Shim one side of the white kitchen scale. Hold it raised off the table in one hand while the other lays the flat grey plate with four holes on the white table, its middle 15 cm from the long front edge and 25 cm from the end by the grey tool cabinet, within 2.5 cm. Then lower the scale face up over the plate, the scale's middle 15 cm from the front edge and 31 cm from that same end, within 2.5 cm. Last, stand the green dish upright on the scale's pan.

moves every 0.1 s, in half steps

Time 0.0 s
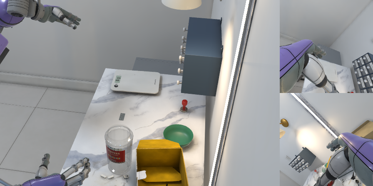C537 R452684419526511596596489475096t515488623i521606624m504606625r487607622e372743370 L439653562587549492505474404096t515512623i521394624m504394625r487393622e349664579

hold
Lt507496501i500497499m500499500
Lt537474501i501491496m500491499r500496499
Lt558443487i503475486m500478495r499487495
Lt550418467i505470479m500461483r497472485
Lt510412453i505470475m500464479r496469480
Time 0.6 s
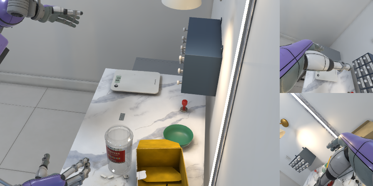C537 R452684419526511596596489475096t515488623i521606624m504606625r487607622e372743370 L439653562587549492505474404074t574461612i524373613m504370620r486379616e349664579

Lt486438463i503484485r496479484
Lt480468480i501495495m501492492
Lt492490492i500503502r499498498
Lt496498499i498520512m500511508r500504504
Lt501502502i497542512m500536517r502523513
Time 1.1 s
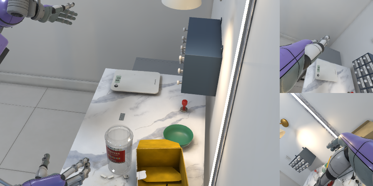C537 R452684419526511596596489475096t515488623i521606624m504606625r487607622e372743370 L439653562587549492505474404026t560399575i526366606m505350605r483358601e349664579

Lt503505504i497551502m500557511r503547512
Lt505505504i498538493m500550498r503550503
Lt504503501i500518492m500530493r502537494
Li500506496
Lt500501500m500505498r501507497
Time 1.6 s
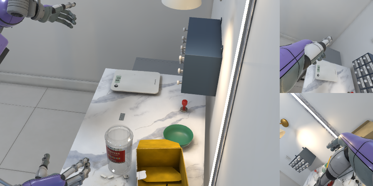C537 R452684419526511596596489475096t515488623i521606624m504606625r487607622e372743370 L439653562587549492505474404000t564404579i523418606m504412613r486417609e349664579

Lr500503498
L503504504498500498500r500502498
L506510511494500499500
L510520522485498497500
L517532534472498493500
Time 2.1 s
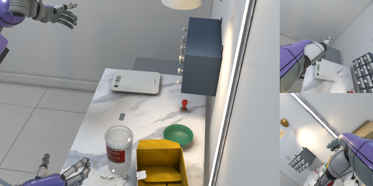C537 R452684419526511596596489475096t515488623i521606624m504606625r487607622e372743370 L440655564587547490505469405000t564405579i523420605m504416611r487422606e347665579

L522542541453492491500
L523546547437488488500
L525550548426482486500
L523552548418476485500
L523552545416472485500e488528500
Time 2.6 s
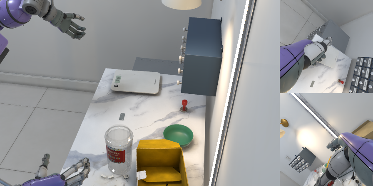C537 R452684419526511596596489475096t515488623i521606624m504606625r487607622e372743370 L446665574593530479508427432000t564405579i523420605m504416611r487422606e341671578

L522550541418472487500e494528501
L522550539418472487500e496524501
L522548539418470487500e492522500
L524550538416466487500e498520500
L523550534416466487500e498524500
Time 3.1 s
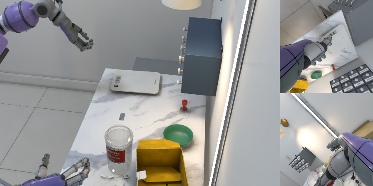C537 R452684419526511596596489475096t515488623i521606624m504606625r487607622e372744370 L453678586600504494505401510000t564405579i523420605m504416611r487422606e339677579

L522548532419466489500e500520500
L520548533417464489500e500522500
L522548532419464489500e504520501
L522546530419464489500e502524500
L522546530417464491500e506522501
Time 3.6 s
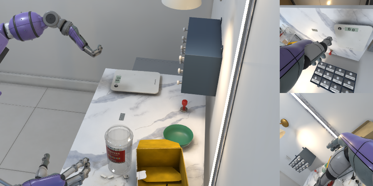C537 R452684419526511596596489475096t515488623i521606624m504606625r487607622e372743370 L459690596597501525482434573000t564405579i523420605m504416611r487422606e340683579

L522546528417464491500e511524502
L522542528419464491500e511518504
L520544531419464493500e512522500
L520544531417462493500
L522544528419462493500
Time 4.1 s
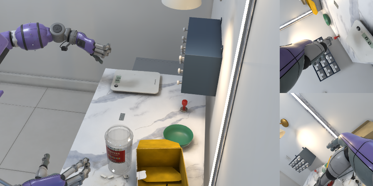C537 R452684419526511596596489475096t515488623i521606624m504606625r487607622e372743370 L464701604586520546454493589000t564405579i523420605m504416611r487422606e343688579

L520546529417460493500
L520546529418460495500
L520548531418458495500
L520546529420458495500
L518546529422456494500
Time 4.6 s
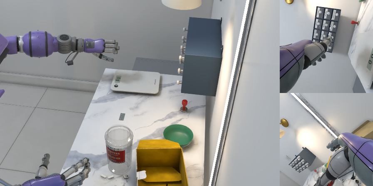C537 R452684419526511596596489475096t515488623i521606624m504606625r487607622e372743370 L469716612569556546427554543000t564405579i523420605m504416611r487422606e349691580

L518548529422454494500
L518552529424452494500
L517552527428450495500
L517560527435444500500e550484505
L517566527446442506500e566464506
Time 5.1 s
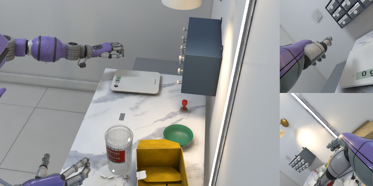C537 R452684419526511596596489475096t515488623i521606624m504606625r487607622e372744370 L473731619554580527427560467000t564405579i523420605m504416611r487422606e358691581

L518564521468450512500e576458502
L516560517489460518500e579468497
L512548512502474520500e568478493
L509536506505488515500
L507520503504496509500
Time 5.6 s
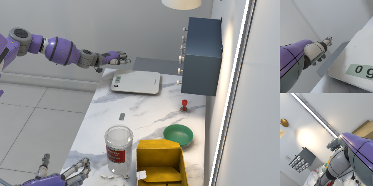C537 R452684419526511596596489475096t515488623i521606624m504606625r487607622e372743370 L475745623535589530436546439000t564405579i523420605m504416611r487422606e375684580

hold
hold
L500502498
L499510494
L498518490
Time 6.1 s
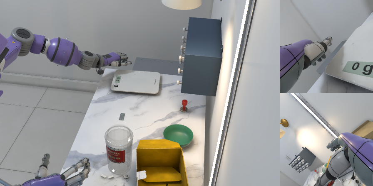C537 R452684419526511596596489475096t515488623i521606624m504606625r487607622e372743370 L475747623533589531435545439000t564405579i523420605m504416611r487422606e377683580

L500522490
L500522490
L497514486
L492506481
L487500476500496500500
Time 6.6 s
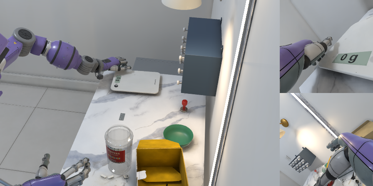C537 R452684419526511596596489475096t515488623i521606624m504606625r487607622e372743370 L475751620533589531435545439000t564405579i523420605m504416611r487422606e377684579

L484500470500494500500
L480500467500494500500
L475500462500494500500
L471498457500492500500
L470500451500490500500
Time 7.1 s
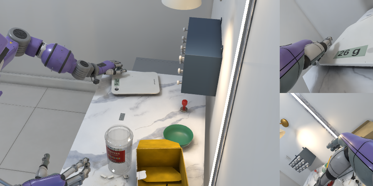C537 R452684419526511596596489475096t515488623i521606624m504606625r487607622e372743370 L470751612531589533439546436000t564405579i523418605m504416611r487422606e372684580

L471500444500490500500
L473500442500490500500i501502499
L475500442500490500500
L479502443500490500500
L484500446500492500500i500502500
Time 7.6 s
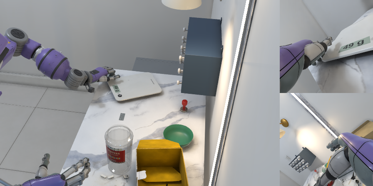C537 R452684419526511596596489475096t515488623i521606624m504606625r487607622e372743370 L462751598529589536445546430000t564405579i523419605m504416611r487422606e370684581

L489500451500494502500
L492500459500494502500i500502500
L493498465498494502500
L495478483
L500456500500500500500i500502499
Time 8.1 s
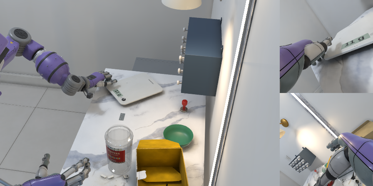C537 R452684419526511596596489475096t515488623i521606624m504606625r487607622e372743370 L459749588526589537449545426000t564405579i523420605m504416611r487422606e372684580

L529454511500508500500
L562466515500514500500i500499500
L590484513500520500500
L602494511502522500500
L602500511502524500500
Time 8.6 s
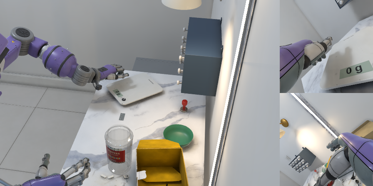C537 R452684419526511596596489475096t515488623i521606624m504606625r487607622e372743370 L476742591530589534440545434000t564405579i523420605m504416611r487422606e379683579

L602500511500524500500
L602500513500524498500
L604500513500524498500
L600502512500522498500
L591500509500520498500
